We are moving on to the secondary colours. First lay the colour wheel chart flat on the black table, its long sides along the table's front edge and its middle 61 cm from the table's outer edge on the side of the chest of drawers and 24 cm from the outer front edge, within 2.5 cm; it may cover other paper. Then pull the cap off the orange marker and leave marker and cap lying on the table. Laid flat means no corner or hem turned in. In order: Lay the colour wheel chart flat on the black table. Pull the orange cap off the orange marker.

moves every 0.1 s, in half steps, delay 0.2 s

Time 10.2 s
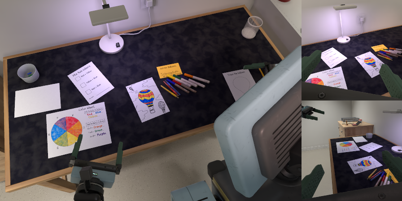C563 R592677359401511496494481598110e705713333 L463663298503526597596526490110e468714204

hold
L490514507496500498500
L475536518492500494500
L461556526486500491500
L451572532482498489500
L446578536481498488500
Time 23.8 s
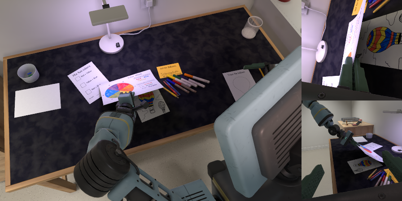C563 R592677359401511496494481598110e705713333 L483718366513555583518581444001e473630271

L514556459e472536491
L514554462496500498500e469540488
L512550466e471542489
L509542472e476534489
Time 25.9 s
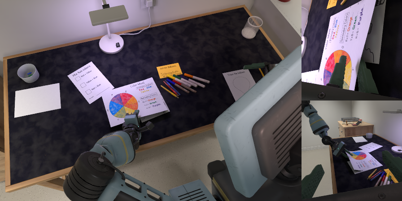C563 R592677359401511496494481598110e705713333 L487736353513557581519579442021e464642267

L496498460
L496496455
L496498455
L499498460
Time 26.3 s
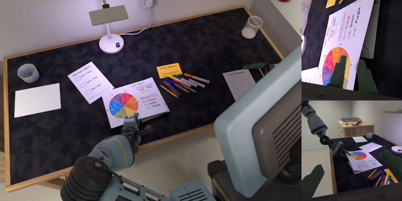C563 R592677359401511496494481598110e705713333 L486736347513557581519579442021e462641261

L500498473
hold
hold
hold
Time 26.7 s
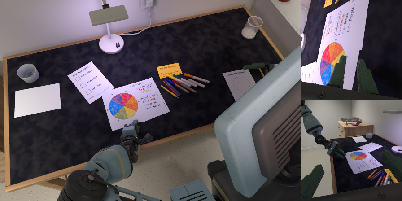C563 R592677359401511496494481598110e705713333 L486735340513557581519579442021e461641256

R495514513499504496494 L500486503495504494500
R488530528496508493483 L503470506488506487500
R482542539493512490500 L504458510482508478500
R479552547492514486488 L508454512480508475503
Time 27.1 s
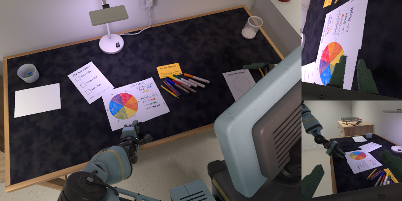C563 R592679361401513498496482598101e704713334 L486733340516559579521577439021e460640251

R477556552491514484500 L522460515478508474500
R478558553491516484489 L543474520477510475504
R478558553491516484500 L563488523477510475500
R478560553491516484489 L576496525478508474500
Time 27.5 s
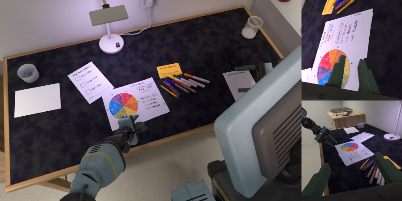C563 R586691372403524508505488599071e701713336 L491724343534567566530559425025e457645245

R478558553491516484500 L580500527478508474500
R478558553492516483489 L577500527478508474505
R477558552492516483500 L577500527478510474500
R478558550491516484489 L577500527478510474500
